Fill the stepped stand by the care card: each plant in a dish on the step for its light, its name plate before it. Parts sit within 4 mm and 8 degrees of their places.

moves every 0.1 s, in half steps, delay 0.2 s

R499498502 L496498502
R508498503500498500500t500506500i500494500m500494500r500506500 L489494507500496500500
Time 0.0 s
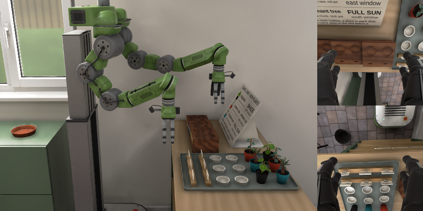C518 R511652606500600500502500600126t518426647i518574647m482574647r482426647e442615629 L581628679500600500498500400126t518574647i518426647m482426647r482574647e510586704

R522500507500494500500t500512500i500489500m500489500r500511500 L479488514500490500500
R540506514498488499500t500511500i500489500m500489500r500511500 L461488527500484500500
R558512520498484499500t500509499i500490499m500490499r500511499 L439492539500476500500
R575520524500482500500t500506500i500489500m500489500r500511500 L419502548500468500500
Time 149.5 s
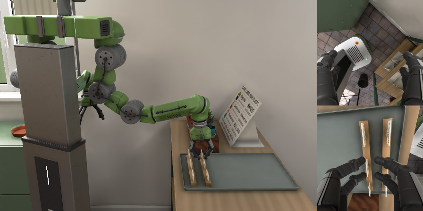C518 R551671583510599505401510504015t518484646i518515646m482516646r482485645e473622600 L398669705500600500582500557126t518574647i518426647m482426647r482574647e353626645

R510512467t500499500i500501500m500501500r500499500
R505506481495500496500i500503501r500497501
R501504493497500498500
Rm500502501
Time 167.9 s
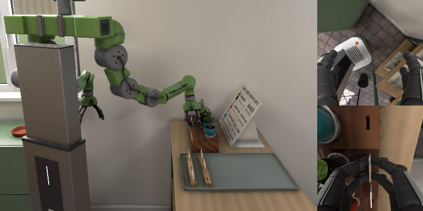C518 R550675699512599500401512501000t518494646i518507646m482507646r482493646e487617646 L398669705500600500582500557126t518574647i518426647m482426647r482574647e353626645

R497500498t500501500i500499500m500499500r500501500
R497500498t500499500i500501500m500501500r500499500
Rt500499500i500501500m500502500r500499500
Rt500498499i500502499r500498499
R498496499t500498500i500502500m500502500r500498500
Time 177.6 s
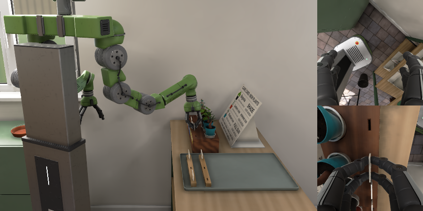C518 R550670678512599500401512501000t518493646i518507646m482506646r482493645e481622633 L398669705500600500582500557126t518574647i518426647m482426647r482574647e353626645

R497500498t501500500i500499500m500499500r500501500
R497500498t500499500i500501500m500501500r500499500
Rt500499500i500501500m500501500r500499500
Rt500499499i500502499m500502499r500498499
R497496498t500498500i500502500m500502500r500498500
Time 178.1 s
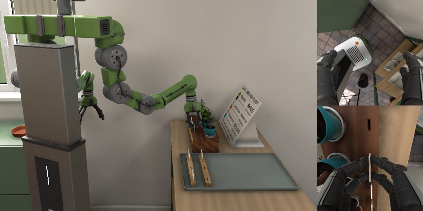C518 R550670678512599500401512501001t519491647i518508647m482508646r482491646e481622633 L398669705500600500582500557126t518574647i518426647m482426647r482574647e353626645

R494482498t500497500i500503500m500504500r500497500
R491468495501500498500m500502500
R482462481502500497500i500503500m500502500r500499500
R474464459502500497500t500499500m500502500r500499500
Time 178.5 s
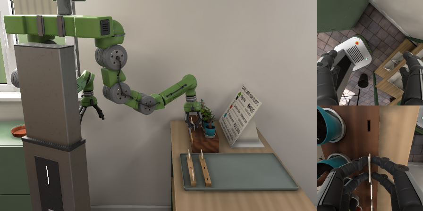C518 R549668678512599500401512501006t519489646i518511647m482511646r482489646e481621633 L398669705500600500582500557126t518574647i518426647m482426647r482574647e353626645

R467476428501500496500t500499500m500502501r500499501
R467492406i500501500
R470510392
R477522387
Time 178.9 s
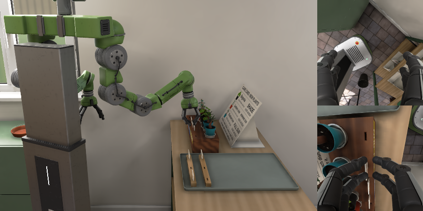C518 R545662670515599502401515501009t519487646i518513647m482512646r482488646e475623627 L398669705500600500582500557126t518574647i518426647m482426647r482574647e353626645

R484530388
R490534390
R492534400497500500500
R492532413496500502500
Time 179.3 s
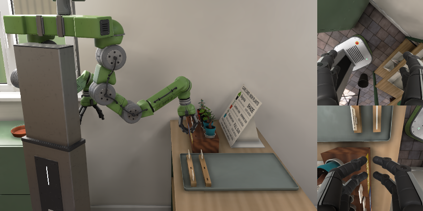C518 R540666648515599502401515501010t519487646i518513647m482513647r482487647e464627616 L398669705500600500582500557126t518574647i518426647m482426647r482574647e353626645

R494528429
R496522446498500503500
R497516465
R499510479
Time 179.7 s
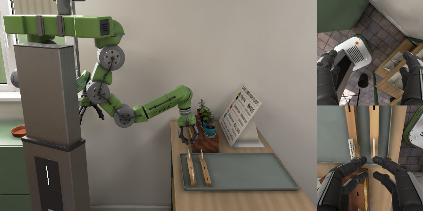C518 R539673628514599501401514501010t519487646i518513647m482513647r482487647e457630611 L398669705500600500582500557126t518574647i518426647m482426647r482574647e353626645

R499504492499502502500
R500500497
hold
hold
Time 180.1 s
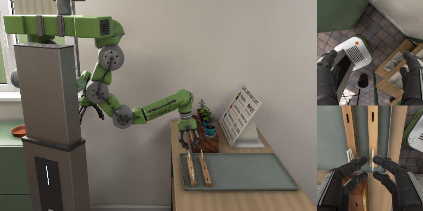C518 R538675625513599500401513501010t519487646i518513647m482513647r482487647e457630610 L398669705500600500582500557126t518574647i518426647m482426647r482574647e353626645

R496514499t500499500i500501500m500501500r500499500
R493530499
R493540499t500499500
R497540500
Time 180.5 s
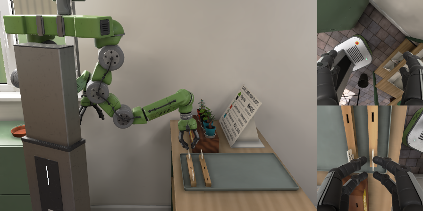C518 R538677625512599500401512502011t519487646i518514647m482514647r482487647e457631610 L398669705500600500582500557126t518574647i518426647m482426647r482574647e353626645

R498532499
R498520499
R498508499
hold
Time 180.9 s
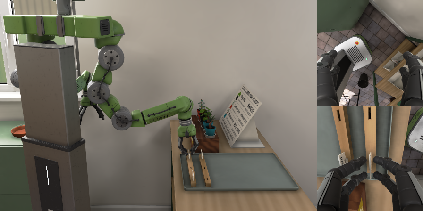C518 R538684625512599500401512501012t519486646i518514647m482514647r482486647e456632610 L398669705500600500582500557126t518574647i518426647m482426647r482574647e353626645

hold
R498500499t500503500i500497500m500497500r500503500
R498502499t500505500i500495500m500495500r500505500
Ri500495500m500495500r500505500
Rt500505500i500495500m500494500r500506500
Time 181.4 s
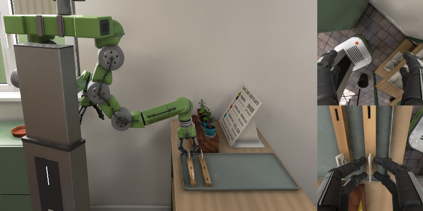C518 R538685625512599500401512501010t519487646i518513647m482513647r482487647e455633610 L398669705500600500582500557126t518574647i518426647m482426647r482574647e353626645

Rt500505500i500495500m500494500r500506500
R498496499t500505500i500495500
R497484500t500503498i500494497m500494497r500506497
R499468502t500509495i500485492m500485492r500515492
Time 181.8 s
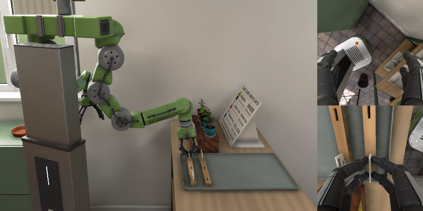C518 R538685625512599500401512501000t519492647i518509647m482508648r482492648e455633610 L398669705500600500582500557126t518574647i518426647m482426647r482574647e353626645

R501454506t500514492i500478487m500477487r500522487
R503446512t500515492i500478488m500477487r500522487
R507436533498500499500
R515428555
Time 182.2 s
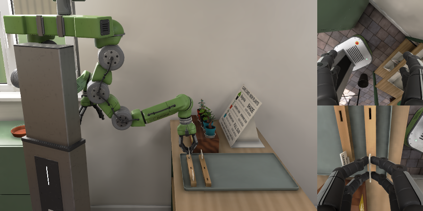C518 R538679625513599500401513502000t519493646i518507646m482507647r482494646e457631610 L398669705500600500582500557126t518574647i518426647m482426647r482574647e353626645

R522428576
R526436587r500521488
R528456588
R530474582
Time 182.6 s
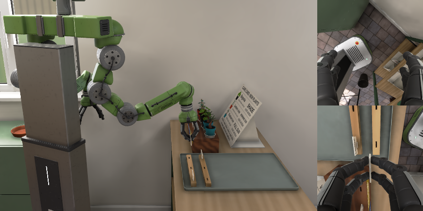C518 R542665638513599499401513501000t519493646i518507646m482507646r482494646e466626615 L398669705500600500582500557126t518574647i518426647m482426647r482574647e353626645

R527490569e541480532 Le500502500
R522498553e530484526
R514504534
R508504519503498500500
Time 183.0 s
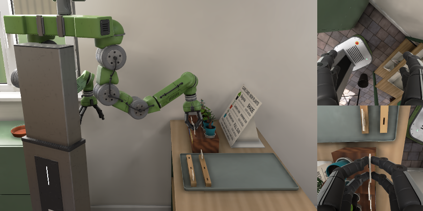C518 R548660654513599498401513501000t519493646i518507646m482507646r482494646e475621623 L398669705500600500582500557126t518574647i518426647m482426647r482574647e353626645

R502502507
hold
hold
hold
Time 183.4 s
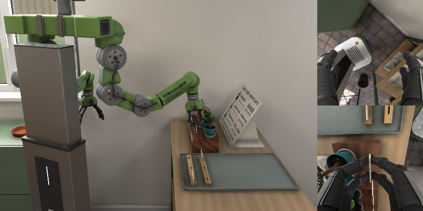C518 R550661658512599499401512501000t519493646i518507646m482507646r482494646e477621624 L398669705500600500582500557126t518574647i518426647m482426647r482574647e353626645

hold
hold
R494508495500502500500
R492518494
R491524495
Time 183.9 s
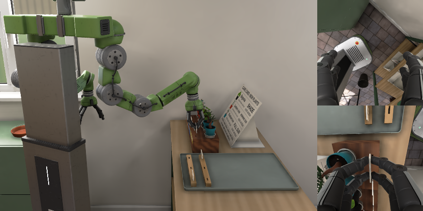C518 R550662658513599500401513501000t519493646i518507646m482507646r482494646e476622624 L398669705500600500582500557126t518574647i518426647m482426647r482574647e353626645

R497522498502500501500
R500522500
R503520500500500500500
R501518498
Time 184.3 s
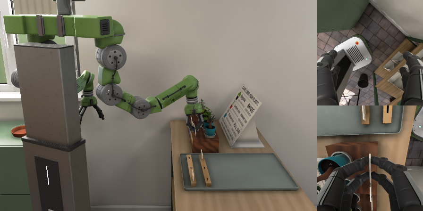C518 R549667657512599500401512501000t519493646i518507646m482507646r482494646e476624623 L398669705500600500582500557126t518574647i518426647m482426647r482574647e353626645

R501510498
R500504497
hold
hold
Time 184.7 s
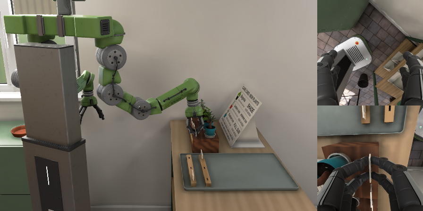C518 R550670657512599500401512501000t519493646i518507646m482507646r482494646e476624623 L398669705500600500582500557126t518574647i518426647m482426647r482574647e353626645

R498500499t500511495i500484492m500483491r500516492
R497500498t500504499i500494498m500494498r500506498
R497500498t500499500i500501500m500501500r500499500
Rt500499500i500501500m500501500r500499500
Rt500498499i500502499m500502499r500499499
R497498498i500502500m500502500r500498500
R496484499t500496500i500504500m500504500r500497500
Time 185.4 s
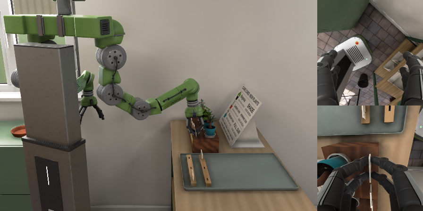C518 R550670657512599500401512501001t519491647i518508647m482508647r482492647e475625623 L398669705500600500582500557126t518574647i518426647m482426647r482574647e353626645

R492468497t500497500r500497500
R491458483t500498500m500503500r500497500
R486458463
R484466436t500499500i500501500
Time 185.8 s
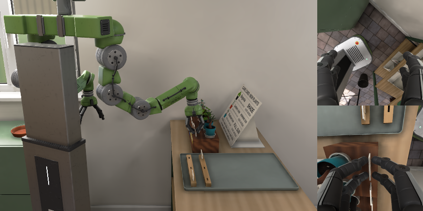C518 R549667657512599500401512502008t519488646i518511646m482512647r482489647e475624623 L398669705500600500582500557126t518574647i518426647m482426647r482574647e353626645

R481478414
R482490397
R483500390
R484510388
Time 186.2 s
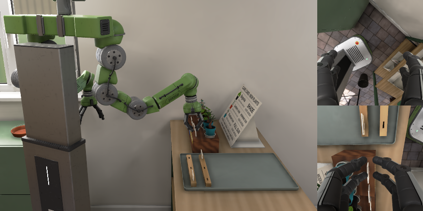C518 R546660643512599500401512501010t519487646i518513646m482513646r482487647e469623616 L398669705500600500582500557126t518574647i518426647m482426647r482574647e353626645

R485516389
R488520389
R488522389
R488524389
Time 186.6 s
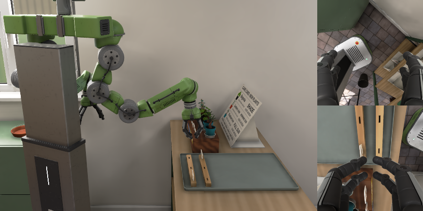C518 R543662623512599501401512502011t519487646i518513646m482513646r482487647e463624611 L398669705500600500582500557126t518574647i518426647m482426647r482574647e353626645

R487526390
R489526392
R488526396
R490524406
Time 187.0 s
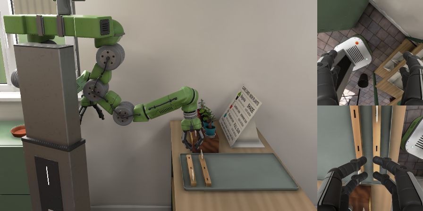C518 R540667597512599501401512502011t519487646i518513646m482513646r482487647e459626606 L398669705500600500582500557126t518574647i518426647m482426647r482574647e353626645

R492522417
R492518433
R492514448
R495512468
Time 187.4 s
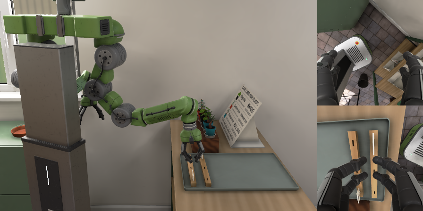C518 R538673579512599501401512502011t519487646i518513646m482513646r482487647e460627603 L398669705500600500582500557126t518574647i518426647m482426647r482574647e353626645

R496508482498500499500
R499502492
hold
hold
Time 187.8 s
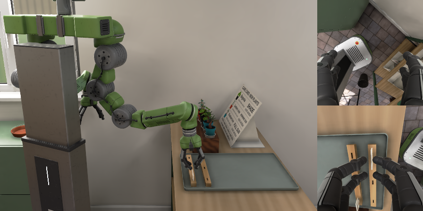C518 R538675573512599500401512501011t519487646i518513646m482513646r482487647e461627602 L398669705500600500582500557126t518574647i518426647m482426647r482574647e353626645

hold
hold
hold
R497500500
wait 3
R499514502t500499500i500501500m500501500r500499500
R499528502
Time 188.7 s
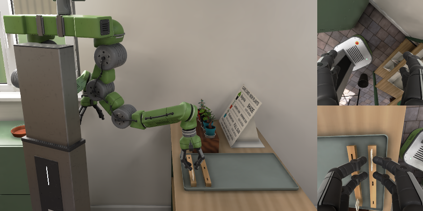C518 R538675572512599500401512501011t519487646i518513646m482513646r482487647e460627602 L398669705500600500582500557126t518574647i518426647m482426647r482574647e353626645

R499540502
R500540500i500501500m500501500
R499532502
R498518499
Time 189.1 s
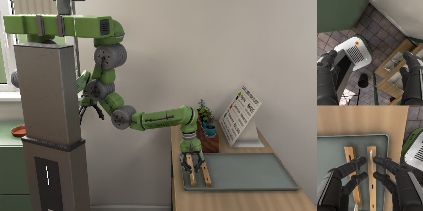C518 R538680572512599500401512501012t519486646i518514646m482514647r482486647e460629603 L398669705500600500582500557126t518574647i518426647m482426647r482574647e353626645

R498508499
hold
hold
R497498500
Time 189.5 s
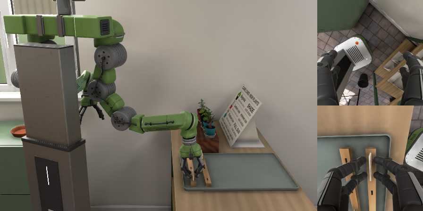C518 R538685572512599500401512501013t519486646i518514646m482514647r482486647e460630603 L398669705500600500582500557126t518574647i518426647m482426647r482574647e353626645

Rt500502500i500498500m500497500r500503500
R497500500t500504500i500495500m500495500r500505500
Rr500505500
R500500500t500504500i500495500m500495500r500505500
R500500500t500504500i500495500m500495500r500505500
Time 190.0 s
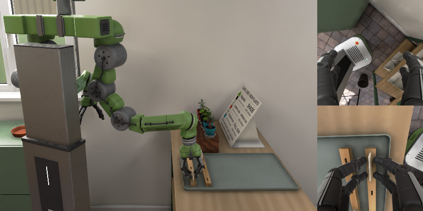C518 R538685573512599500401512501008t519488646i518512647m482512647r482489647e459630603 L398669705500600500582500557126t518574647i518426647m482426647r482574647e353626645

Rt500504500i500495500m500495500r500505500
R497498500t500502501i500498500m500499500r500501500
R497486500t500505498i500492496m500491496r500510495
R500472500t500510494i500483491m500483491r500518490
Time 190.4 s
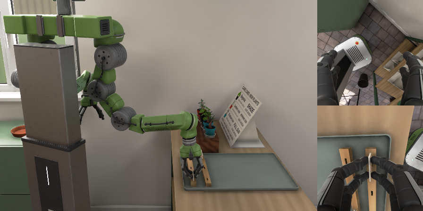C518 R538685573512599500401512501001t519492647i518508647m482508647r482492648e460630603 L398669705500600500582500557126t518574647i518426647m482426647r482574647e353626645

R506458499t500515491i500477486m500476486r500524486
R513454500i500478488m500477487
R533456500i500479489r500522488
R553460501t500513493m500478488
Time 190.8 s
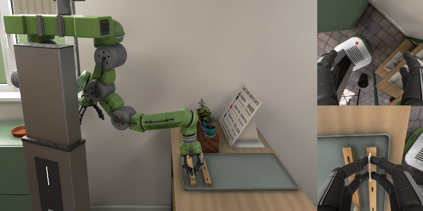C518 R538679572513599500401513501000t519493646i518506646m482507646r482494646e461628602 L398669705500600500582500557126t518574647i518426647m482426647r482574647e353626645

R556470501
R550480498
R534488499
R521492499
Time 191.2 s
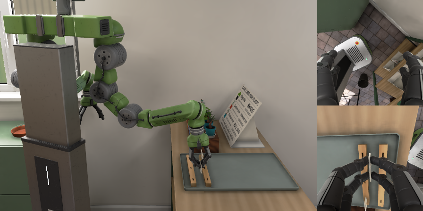C518 R548672573512599500401512501000t519493646i518506646m482507646r482494646e471625599 L398669705500600500582500557126t518574647i518426647m482426647r482574647e353626645

R507496501
hold
hold
hold
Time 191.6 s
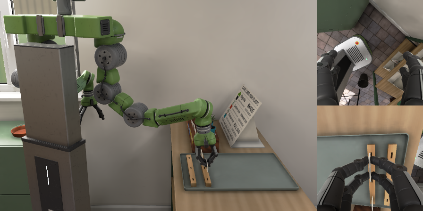C518 R553671572512599500401512501000t519493646i518506646m482507646r482494646e474624598 L398669705500600500582500557126t518574647i518426647m482426647r482574647e353626645

hold
B507499506
B520498515
B535497525
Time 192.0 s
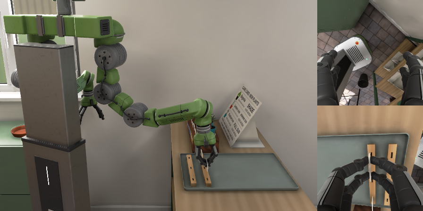C518 R553671573512599500401512501000t519493646i518506646m482507646r482494646e474624598 L398669705500600500582500557126t518574647i518426647m482426647r482574647e353626645

B545496532
B552495537
B553495538
B548496535
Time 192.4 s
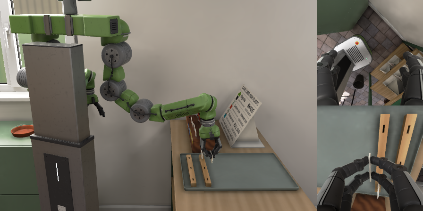C518 R563671597512599501401513494000t519493646i518506646m482507646r482494646e481624614 L398669717500600500578500563126t518574647i518426647m482426647r482574647e358626653

B538496529
B525497519
B511499508
hold
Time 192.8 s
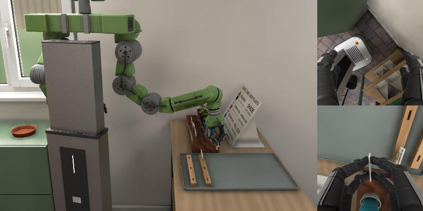C518 R573672631512599501402512484000t519493646i518506646m482507646r482494646e490624640 L398669735500600499571500570126t518574647i518426647m482426647r482574647e364626666

hold
hold
hold
hold
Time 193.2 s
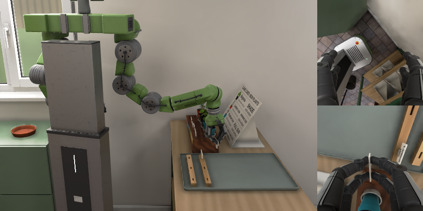C518 R573671631512599502402513484000t519493646i518506646m482507646r482494646e491624643 L397669734500600500571500570126t518574647i518426647m482426647r482574647e364626668

hold
hold
hold
hold
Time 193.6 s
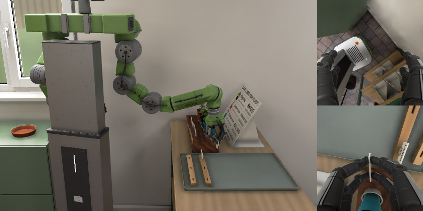C518 R574671632512599502402512484000t519493646i518506646m482507646r482494646e492624644 L398669735500600500571500570126t518574647i518426647m482426647r482574647e365626668

R498482499
R497462500
R499438502
R497420500
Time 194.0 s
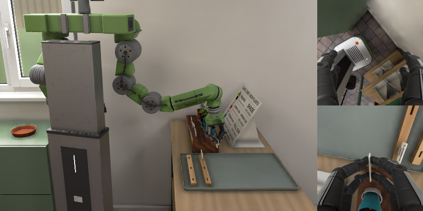C518 R574668632512599502402513484000t519493646i518506646m482507646r482494646e492623644 L398669735500600500571500570126t518574647i518426647m482426647r482574647e365626668

R498402499
R497394500
R498398506500500497500
R495408516499502494500
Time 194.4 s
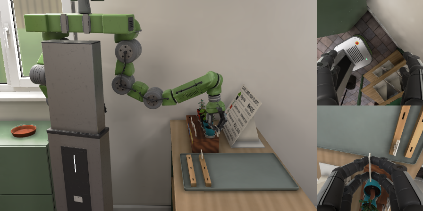C518 R574649632513599502402513484000t519493646i518506646m482507646r482494646e495615643 L398669735500600500571500570126t518574647i518426647m482426647r482574647e365626668

R493418535499502492500
R491424557500502490500
R488434577502502491500
R484446592503504492500
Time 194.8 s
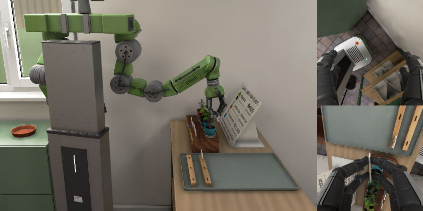C518 R573634637518598501403518485000t519493645i518506646m482507646r482494646e495609644 L398669735500600500571500570126t518574647i518426647m482426647r482574647e365626668

R478460602504504495500
R473472606505504497500
R470482606
R469492608506504499500
